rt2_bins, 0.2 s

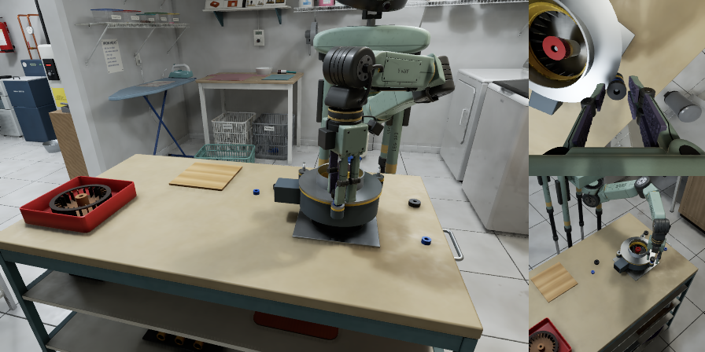R 807 -46 147, 0 0 -100, 82 57 0, 37. Base. Camera 1412 -30 456, -87 -26 -42, -27 96 -3

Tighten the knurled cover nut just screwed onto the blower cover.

0 128 128 128 128 128 129 218 128 128 128
